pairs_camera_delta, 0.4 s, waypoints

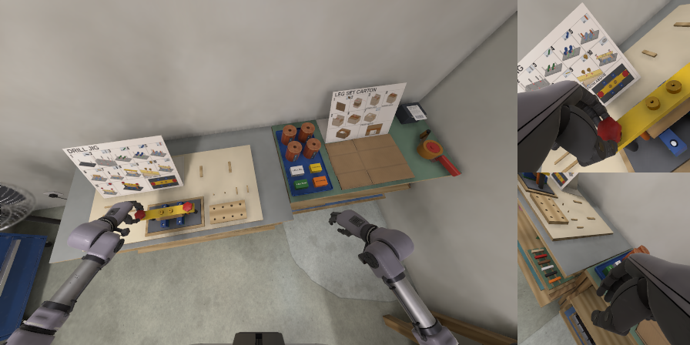R 320 220 712, 0 41 91, -57 -75 34, 22, tips 15 29 124, 22 66 126, 5 65 125, -11 40 66, -27 38 60. L -532 186 768, 0 41 91, 9 91 -41, 30, tips 15 -25 124, 22 -69 126, 5 -69 126, -12 -42 56, -28 -40 51. Base. Head 0 66. Camera 928, 0 -41 -91

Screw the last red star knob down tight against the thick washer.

R: position x=+1 y=+0 z=+0 rotation rx=+0.0 ry=+0.1 rz=+0.0 grip=-1 thumb thumb_x=+0 thumb_y=+1 thumb_z=+0 index index_x=+0 index_y=+1 index_z=+0 middle middle_x=+0 middle_y=+0 middle_z=+0 ring ring_x=+0 ring_y=+0 ring_z=+0 little little_x=+0 little_y=+0 little_z=-1 | L: position x=+1 y=+1 z=+0 rotation rx=-0.4 ry=+3.2 rz=+6.7 grip=-15 thumb thumb_x=+4 thumb_y=-32 thumb_z=-12 index index_x=-1 index_y=+19 index_z=-5 middle middle_x=+0 middle_y=+17 middle_z=-7 ring ring_x=+0 ring_y=-1 ring_z=-1 little little_x=+0 little_y=+0 little_z=+0 | base forward=+0 left=+0 turn_left=+0.0
